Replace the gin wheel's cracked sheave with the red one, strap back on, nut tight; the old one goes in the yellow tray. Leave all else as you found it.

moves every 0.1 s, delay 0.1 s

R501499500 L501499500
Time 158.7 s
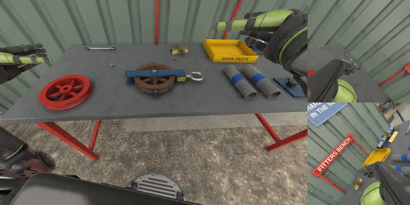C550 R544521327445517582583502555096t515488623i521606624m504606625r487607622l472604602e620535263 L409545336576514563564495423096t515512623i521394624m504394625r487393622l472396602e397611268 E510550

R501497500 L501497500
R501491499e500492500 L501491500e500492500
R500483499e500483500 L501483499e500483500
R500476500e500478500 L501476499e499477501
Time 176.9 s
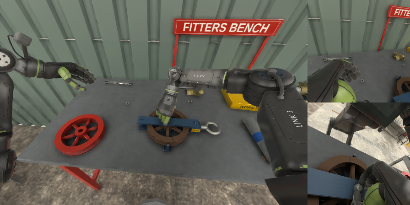C542 R515613337499600500467500406006t518531607i518560609m507543570r490540562l479539556e574546315 L430565348567574495492500400058t515490624i521417625m504417625r488416622l473414609e388585274 E493542

R501500499501445500500m500500497r500500497l500500498
R501501499501445500500e467492503
R501501499501446500500m500500497r500501498l500501498e473482499
R501501499502446500500
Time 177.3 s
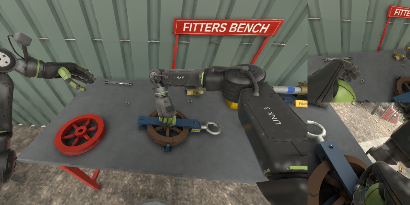C542 R515612337499600499546500411006t518531607i518560609m507544566r490540559l479539554e559544317 L430565348567574495492500400058t515490624i521417625m504417625r488416622l473414609e388585274 E493542

R502501499502446500500
R502501499501446500500t499508496m500501498r500501499l500501499e495485497
R502501499501445500500
R502501499501446500500
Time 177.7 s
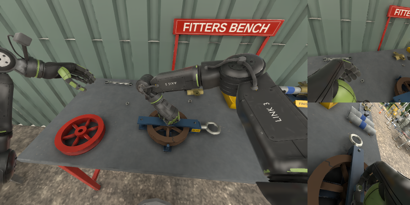C542 R515612337500600499598500480006t518531607i518560609m507544563r490541557l478541552e555535316 L430565348567574495492500400058t515490624i521417625m504417625r488416622l473414609e388585274 E493542

R501501500501446500500m500501500r499501499l500501499
R501502500501445501500
R501502500501445501500
R501502500500445501500
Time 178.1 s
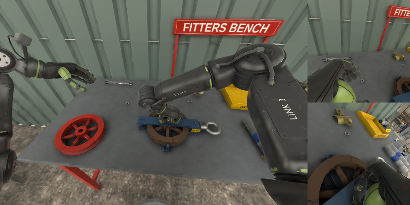C542 R516612337500600500588500548007t518531607i518560609m507545563r490542556l478542551e561531314 L430565348567574495492500400058t515490624i521417625m504417625r488416622l473414609e388585274 E493542

R500502500500445501500
R500502501500445501500
R500502501500445501500e549499481
R500502501500444502500
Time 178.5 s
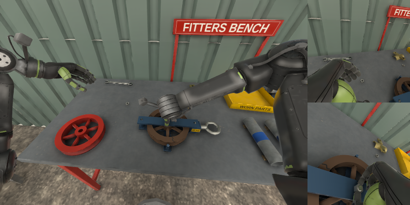C542 R515612338501600499517501599007t517531607i518560608m507545563r490542556l478542551e583529307 L430565348567574495492500400058t515490624i521417625m504417625r488416622l473414609e388585275 E493542

R499502500500447502500
R500501500501465501500e524501486
R500501500501486501500
hold
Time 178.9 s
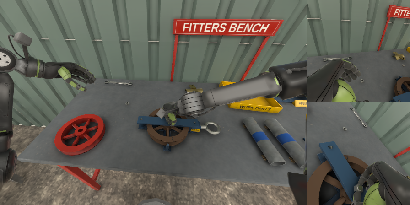C542 R515612338500600500459500591007t518530607i518560608m507545563r490542556l478542551e594530301 L430565349567574495492500400058t515490624i521417625m504417625r488416622l473414609e388585275 E493542

hold
R500499499500500500500
hold
hold
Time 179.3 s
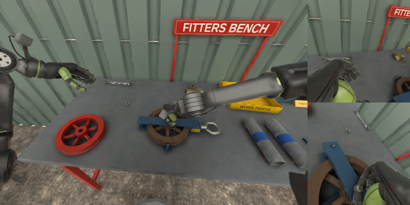C542 R516612338501600500456501590007t518530607i518560608m507545563r490542556l478542551e594529301 L430565348567574495492500400058t515490624i521417625m504417625r488416622l473414609e388585275 E493542

hold
R501499499500500500500
hold
hold
hold
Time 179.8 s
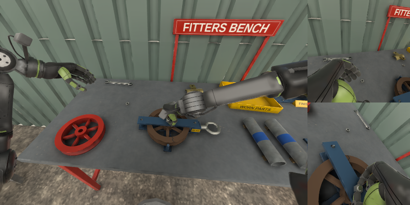C542 R516612338501600500456501590007t518530607i518560608m507545563r490542556l478542551e594529301 L430565348567574495492500400058t515490624i521417625m504417625r488416622l473414609e388585274 E493542

hold
R500500499t499504498i501493497e502505501
R500501499500499501500t500499500i500499500e504510501
R500502499t500498500i500502500e505510501
R501502499500504501500t500495500i499504500e501507502
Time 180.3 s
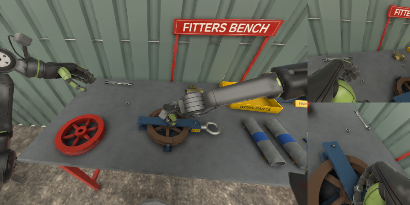C542 R515612338500600500456500590008t517530607i518560609m507545563r490542556l478542551e596532301 L430565348567574495492500400058t515490624i521417625m504417625r488416622l473414609e388585274 E493542

R501501499500523500500t500495501i500504500e487505510
R501500497500542499500t500497500
R500500497500552499500i500503501
R500500497500555499500
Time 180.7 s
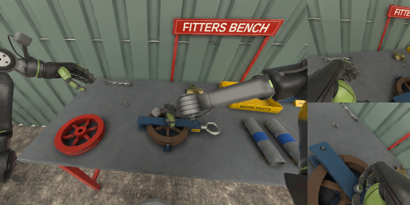C542 R516612338500600500496500600014t517525607i518564608m507545563r490542556l478542551e585533307 L430565348567574495492500400058t515490624i521417625m504417625r488416622l473414609e388585275 E493542

R500500497500555499500i499503501e450501520
R500500497500554499500t500502500e450498515
R501500497500554498500
R501500497499554499500
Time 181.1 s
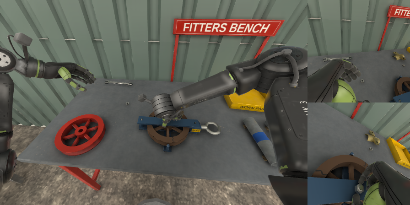C542 R515612337499600500570500572014t517526607i517565608m507545563r490542556l478542551e566533314 L431565348567574495492500400058t515490624i521417625m504417625r488416622l473414609e388585274 E493542

R500499498499553500500e474521509
R500500499500553499500
R500500499500554499500i499501500
R500499499500554500500
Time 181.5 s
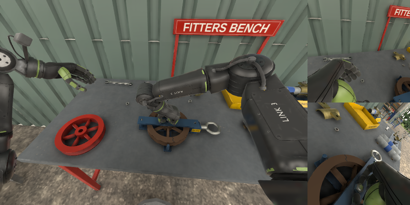C542 R515612337500600500600500499014t517527607i517566608m507545563r490542556l478542551e557541317 L431565348567574495492500400058t515490624i521417625m504417625r488416622l473414609e388585274 E493542

R500500500500553500500i499500500
R500500500500554500500i499500500m500500501
R501499500500554500500i500501500m500499503r500499502l500499501
R501499500500553500500
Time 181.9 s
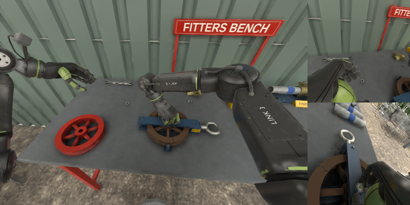C542 R515613337500600500575500434014t517527607i517566608m507545563r490542556l478542551e557546317 L431565348567574495492500400058t515490624i521417625m504417625r488416622l473414609e388585274 E493542

R501499501500553500500m500499503r500499502
R501499501500554500500t500501499i500499499m500499505r500498503l500500501e528503496
R501499500500554500500l500500501
R501499500500554500500i500499500m500500504r500500502l502497503
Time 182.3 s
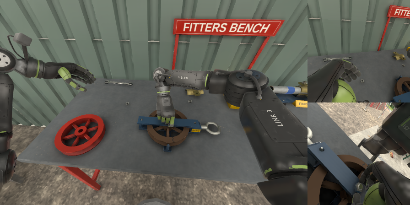C542 R515613337500600500505500400013t517527607i517567608m507544567r490540559l478541552e566549317 L431565348567574495492500400058t515490624i521417625m504417625r488416622l473414609e388585274 E493542

R502499500500554500500m500500503r500500502l501498504
R502499500500553500500m500500503l501499503
R502499500500554500500m500500503r500500502l501499503
R502499500500554499500r500500502l500500502
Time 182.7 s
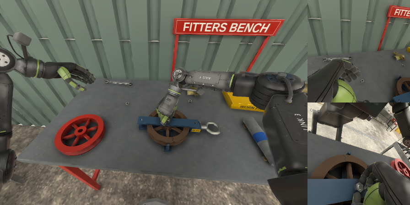C542 R515613338501600499425500434012t517528606i517566608m507543573r490540562l478539556e589547309 L430565348567574495492500400058t515490624i521417625m504417625r488416622l473414609e388585274 E493542

R502500499500553499500r500500502l500500502e533482477
R501500499500549500500r500500502
R500500499500532501500l500500501
R500500499500512501500r500501502
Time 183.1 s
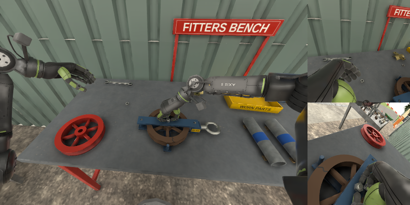C542 R516613339501600499400501496011t517528606i517566608m507543574r490540564l478539558e598541302 L430565348567574495492500400058t515490624i521417625m504417625r488416622l473414609e388585274 E493542

R500500499
hold
Rt500505500i500496500l501500501
Ri501495500
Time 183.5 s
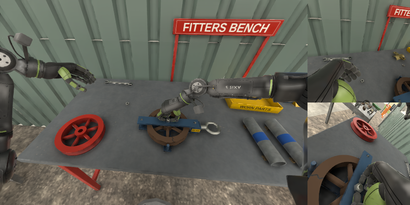C542 R516613339499600499400499507011t517528606i517565608m507543574r490540566l478539559e600540300 L430565348567574495492500400058t515490624i521417625m504417625r488416622l473414609e388585274 E493542

R501500499501500499500
Rt500498500
R500500499500498500500t500501498i500497498r500500499l500501499
R500500498500482500500t501506497i501493497m500500497r500500497l500500498
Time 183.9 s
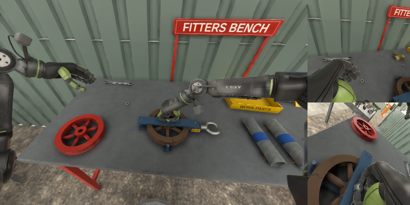C542 R516613339500600500400500506008t517530607i518562608m507543574r490541566l479539560e600539300 L430565348567574495492500400058t515490624i521417625m504417625r488416622l473414609e388585274 E493542

R500499498500462500500t501511495i502490495l501500497
R499498498500451501500t501509496m500500497r500500497l501500497
R499498498501447501500t501510496i502489495m500500497r500500497
R500498497501446501500m500500497r500500497l501500498
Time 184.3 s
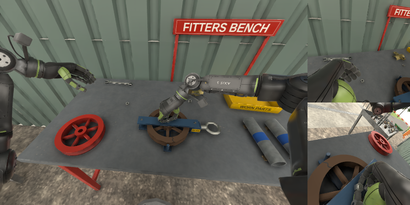C542 R515613338500600500412500453005t518532605i519561607m507544571r490540563l479539556e590547308 L430565348567574495492500400058t515490624i521417625m504417625r488416622l473414609e388585274 E493542

R500498497501446501500m500500497r500500497l500500498
R501498497500446501500m500500497r500500497l500500498
R501498498500445500500e452499514
R501498498501445500500m500500497r500501497l500501498
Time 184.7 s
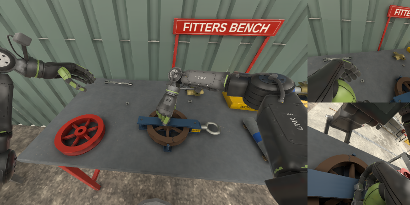C542 R515613337499600500473500404005t518533606i518561608m507544567r490540559l479539554e571549315 L430565348567574495492500400058t515490624i521417625m504417625r488416622l473414609e388585274 E493542

R502499497501446500500e462491506
R502499498501447500500e466484503
R502499498500446500500m500501498r500501499l500501499e470476499
R503499498500446500500
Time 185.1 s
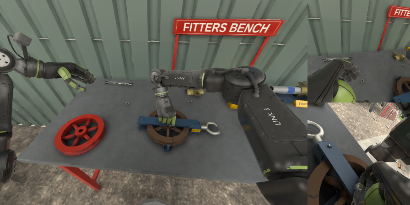C542 R515613337500600500542500409005t518533606i518561608m507544564r490541557l479540552e560546317 L430565348567574495492500400058t515490624i521417625m504417625r488416622l473414609e388585274 E493542

R503499499500446501500
R503499499500446501500r499501499l500501499e497485497
R503500499500447501500
R503500500500447500500
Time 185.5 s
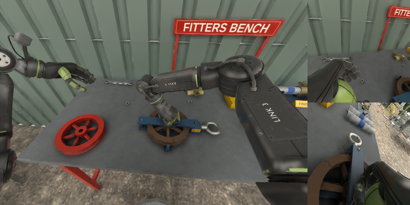C542 R515613337500600500595500468005t518532606i518561608m507545563r490542557l478541551e555538316 L431565348567574495492500400058t515490624i521417625m504417625r488416622l473414609e388585274 E493542

R502499500500447500500
R502500500501447501500e519484493
R502500501500446501500e528489493
R501499501500446501500
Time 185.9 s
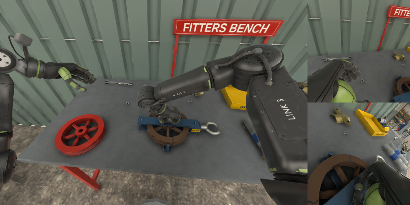C542 R516613337500600500589500546005t518532606i518561607m507545563r489542556l478542551e561531314 L431565348567574495492500400058t515490624i521417625m504417625r488416622l473414609e388585274 E493542

R501500502500446501500
R501500502500446501500
R500500502500446501500
R499500502500447501500e547502479
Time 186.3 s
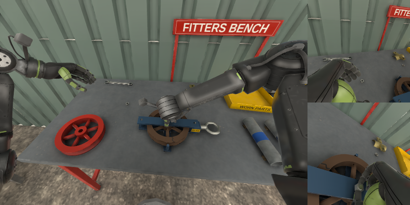C542 R516612337500600500528500596005t518532606i518561607m507545563r489542556l478542551e578529310 L430565348567574495492500400058t515490624i521417625m504417625r488416622l473414609e388585275 E493542

R499499502500447501500
R499499501501462501500
R499499501501484501500
hold
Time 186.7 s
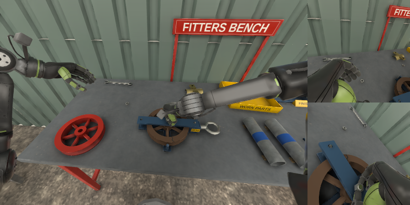C542 R515612338500600500459500591005t518532606i518561607m507545563r489542556l478542551e594530301 L430565348567574495492500400058t515490624i521417625m504417625r488416622l473414609e387585275 E493542

hold
R500499499500500500500
hold
hold
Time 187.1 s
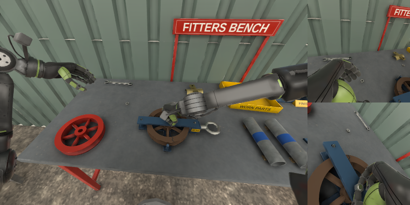C542 R516612338500600501455499589005t518532606i518561607m507545563r489542556l478542551e596531300 L430565348567574495492500400058t515490624i521417625m504417625r488416622l473414609e388585274 E493542

hold
hold
R500499499500500500500
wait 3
Rt501506497i501494497
R499500500500501500500t500501500i500499500e498507503
Rt500498500i500502500e500510503
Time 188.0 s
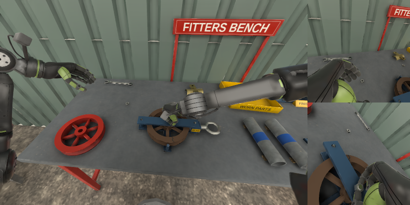C542 R516612338500600500455500589005t518532606i518561607m507545563r489542556l478542551e596531300 L430565348567574495492500400058t515490624i521417625m504417625r488416622l473414609e388585274 E493542

R499500500500504500500t500496500i500504500
R500500500499523499500
R500500499499543499500
R500499497500552499500t500499500
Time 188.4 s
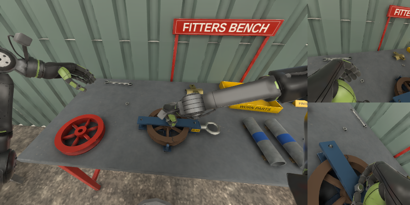C542 R515612338500600500468500595011t517529606i518564607m507545563r489542556l478542551e594533302 L430565348567574495492500400058t515490624i521417625m504417625r488416622l473414609e388585274 E493542

R501499497500554499500
R501499498500555499500
R501499497500555498500e450499515
R501499497500555498500m500499503r500499502l500499501
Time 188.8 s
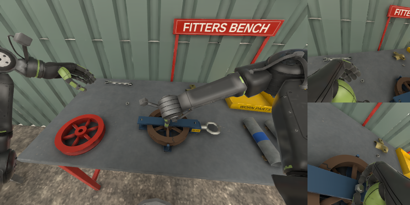C542 R515612337499600500553501585012t517528606i518565607m507545563r489542556l478542551e571533313 L430565348567574495492500400058t515490624i521417625m504417625r488416622l473414609e388585274 E493542

R500499498500555499500i499501500
R500499498500554499500m500499505r501498503l500499501e474519509
R501499499500553499500m500500506r500499506l501499505
R501499499500553500500m500500506l501499504
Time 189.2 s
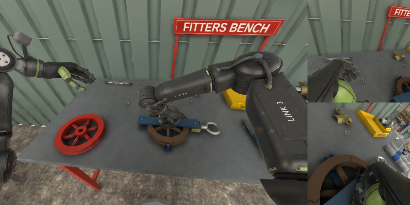C542 R515612337500600500598500519012t517528606i517566607m507543567r490541559l478541552e559539316 L431565348567574495492500400058t515490624i521417625m504417625r488416622l473414609e388585274 E493542

R500499499500554500500m500500505r500500504
R499499499499554500500r500500502l501499503
R500499500500554500500m500500502r500500502
R501499500500553500500r500500502
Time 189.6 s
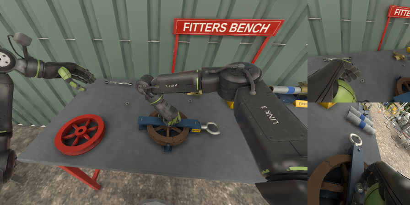C542 R515613337500600500582500442012t517528606i517566607m507543573r490540564l479539557e557546317 L431565348567574495492500400058t515490624i521417625m504417625r488416622l473414609e388585274 E493542

R501499500500553500500r500500502l500500502
R501499500500553500500
R501499501500554499500
R501499501500553499500
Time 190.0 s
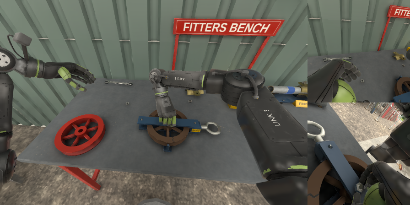C542 R515613337500600500525500403012t517528606i517566607m507543574r490540566l479539559e563549317 L431565348567574495492500400058t515490624i521417625m504417625r488416622l473414609e388585274 E493542

R501499500500553500500e538500491
R502499499500554500500
R502499499500554500500
R502500500500554500500
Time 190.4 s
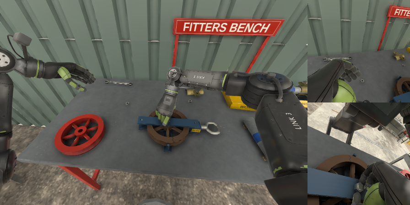C542 R515613338501600500439500421012t517528606i517566607m507543574r490540566l479539559e585549311 L430565348567574495492500400058t515490624i521417625m504417625r488416622l473414609e388585274 E493542

R502500500500554500500
R502500499500552500500
R502500499500549500500e525478479
R501499498500532500500
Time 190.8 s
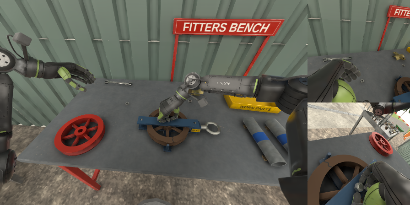C542 R515613338500600500401500487012t517528606i517566607m507543574r490540566l479539559e599543301 L430565348567574495492500400058t515490624i521417625m504417625r488416622l473414609e388585274 E493542

R500499498500513500500i500500501
hold
hold
Rt500503500i500497500
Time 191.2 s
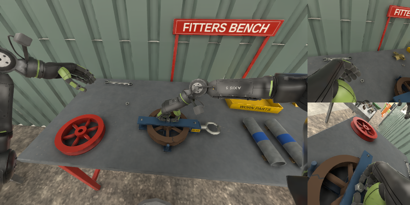C542 R516613338500600500400500507012t517528606i518566607m507543574r490540566l479539559e600540300 L430565348567574495492500400058t515490624i521417625m504417625r488416622l473414609e388585274 E493542

Rt500505500i500495500
hold
R500500499500497500500t500503500i500495500
R500500499500481500500t500501499i500497499r500500499
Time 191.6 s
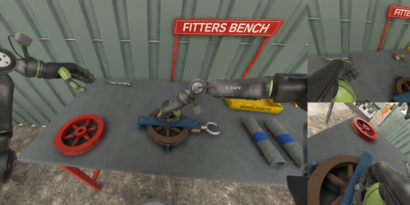C542 R516613338500600500400500507007t517531606i518562608m507543574r490540566l479539559e600540300 L430565348567574495492500400058t515490624i521417625m504417625r488416622l473414609e388585274 E493542

R500499499501463500500t501506497i501494497m500500497r500500497l500500498
R500499499501452501500t501509495i502491494l501500497
R499499498500448501500m500500497r500500497
R499498498500446501500t501510496i502489495m500500497r500500497l501501497
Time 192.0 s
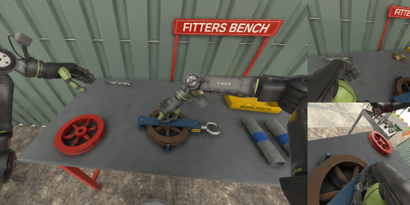C542 R515613338500600500408501462005t518532606i518562607m507543572r490540564l479539558e594547306 L430565348567574495492500400058t515490624i521417625m504417625r488416622l473414609e388585274 E493542

R500498498501445501500m500500497r500500497
R501498498501446501500m500500497r500500497l500500498
R501498498501446500500m500500497r500500497l500500498e454500514
R501499498500446500500
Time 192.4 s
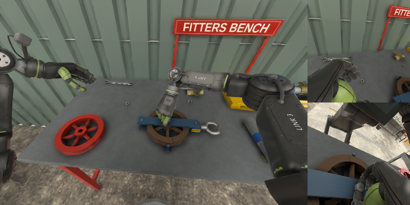C542 R515613337499600500463500407005t518533606i518561608m507543568r490540561l479540555e576550314 L430565348567574495492500400058t515490624i521417625m504417625r488416622l473414609e388585274 E493542

R502499498500446500500m500500497r500501497l500501498e460491507
R502499497501446500500e464478503
R502499498501446500500e470473499
R502499498500446500500m500501498r500501499l500501499
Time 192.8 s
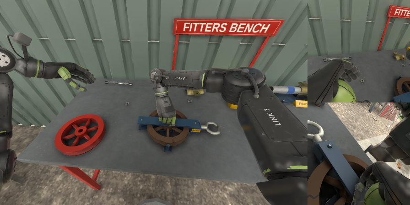C542 R515613337500600500542500409005t518533606i518561608m507543565r490541557l479540552e560545317 L430565348567574495492500400058t515490624i521417625m504417625r488416622l473414609e388585274 E493542

R503500498500446500500
R503500499500447501500
R503500499500447501500r499501499e504484496
R503500499500447501500
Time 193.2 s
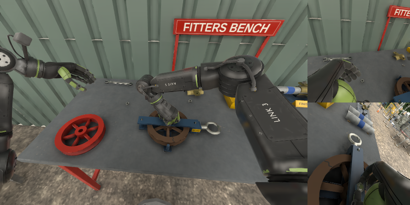C542 R515613337500600500595500468005t518532606i518561607m507544563r490542557l478541551e555539316 L431565348567574495492500400058t515490624i521417625m504417625r488416622l473414609e388585274 E493542

R502500500500446500500
R502500500500446500500
R502500500500447501500
R502500501500446501500
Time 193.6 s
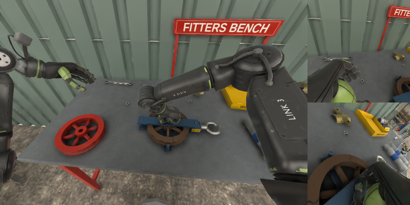C542 R516612337500600500584500555005t518532606i518561607m507544563r490542556l478541551e565531313 L431565348567574495492500400058t515490624i521417625m504417625r488416622l473414609e388585275 E493542

R501500501500446501500
R501500502500447501500
R500500502500447501500
R500500502500446501500e548503479
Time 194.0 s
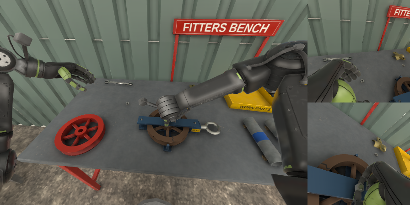C542 R516612337500600499529500596005t518532606i518561607m507544563r490542556l478541551e578530310 L430565348567574495492500400058t515490624i521417625m504417625r488416622l473414609e388585275 E493542

R500500502500446502500
R499499501501462502500
R500499501501484501500
hold
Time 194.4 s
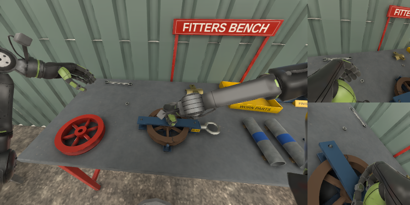C542 R515612338500600500459500591005t518532606i518561607m507544563r490542556l478541551e595531301 L430565348567574495492500400058t515490624i521417625m504417625r488416622l473414609e387585275 E493542

hold
R500499499500500500500
hold
hold
